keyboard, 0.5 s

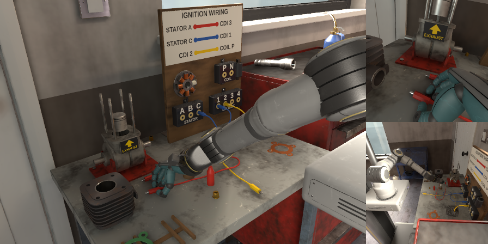R -89 441 601, -50 83 -24, -42 0 91, 10, tips 15 24 91, 14 56 92, 5 37 63. Base. Camera 440, -2 39 92, 100 5 0

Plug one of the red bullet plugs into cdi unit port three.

> s1 x8 thumb 0 6 0 index 0 -8 0 middle 1 0 0
